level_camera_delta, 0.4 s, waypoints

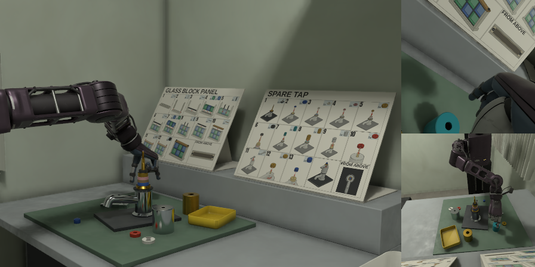R -168 303 1423, 0 100 1, 85 0 53, 53, tips 13 -6 104, 13 82 106, 5 37 63, -8 34 56, -18 33 50. Camera 1202, 0 11 99, 100 -1 0

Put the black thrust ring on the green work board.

R502441462512477510471t501522486i501481486m500500500r500500500l500500500
